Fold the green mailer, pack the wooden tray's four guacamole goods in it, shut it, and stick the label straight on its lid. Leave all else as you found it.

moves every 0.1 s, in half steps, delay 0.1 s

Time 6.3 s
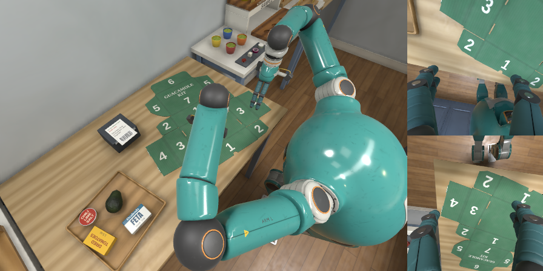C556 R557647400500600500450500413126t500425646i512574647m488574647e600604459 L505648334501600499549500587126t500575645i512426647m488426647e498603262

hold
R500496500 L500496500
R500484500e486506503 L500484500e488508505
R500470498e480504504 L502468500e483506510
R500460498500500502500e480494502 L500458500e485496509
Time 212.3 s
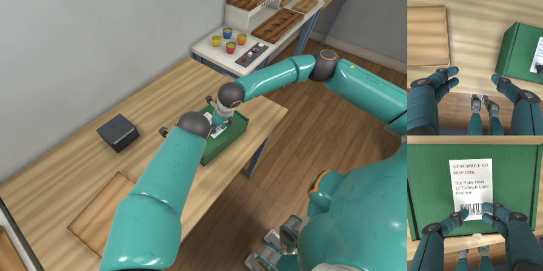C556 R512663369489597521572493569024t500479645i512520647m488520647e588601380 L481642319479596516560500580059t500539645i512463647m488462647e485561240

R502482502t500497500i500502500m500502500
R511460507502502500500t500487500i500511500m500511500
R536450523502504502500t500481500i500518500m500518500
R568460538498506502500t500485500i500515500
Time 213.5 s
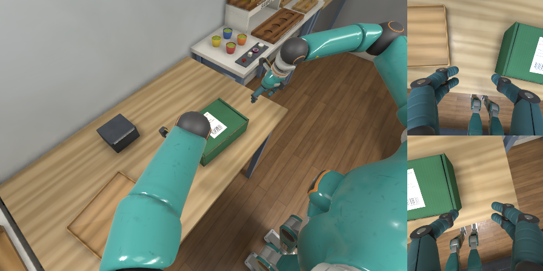C556 R557643394486596522582499557060t500461645i512537647m488538647e635590397 L481642319479596516560500580059t500539645i512463647m488462647e485561240

R532490519
hold
hold
hold
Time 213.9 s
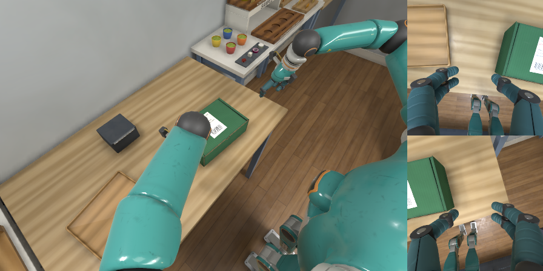C556 R563641398485597522583500555060t500461645i512537647m488538647e645589397 L481642319479596516560500580059t500539645i512463647m488462647e485561240

hold
hold
hold
hold
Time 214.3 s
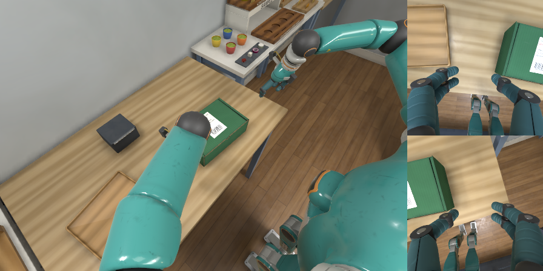C556 R563641398485597522583500555060t500461645i512537647m488538647e644589397 L481642319479596516560500580059t500539645i512463647m488462647e485561240

hold
hold
hold
hold
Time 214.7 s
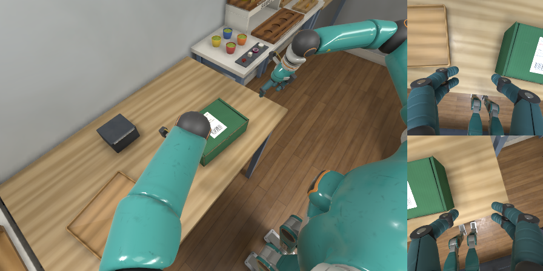C556 R563641398485597522583500555060t500461645i512537647m488538647e644589397 L481642319479596516560500580059t500539645i512463647m488462647e485561240

done
